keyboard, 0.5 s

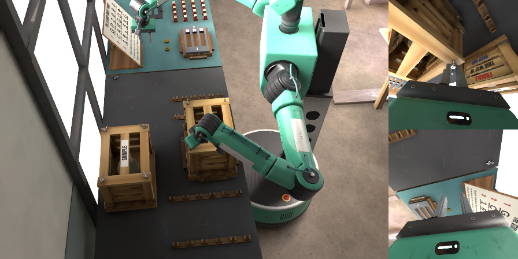R -256 1235 1569, 0 99 13, -100 0 -3, 32. L -26 1250 945, -28 91 32, -76 0 -65, 14. Base. Camera 1472, -1 77 63, 100 2 0

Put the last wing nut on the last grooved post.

R> a79 f25 s6 i7 q37 j3 x1 L> x14
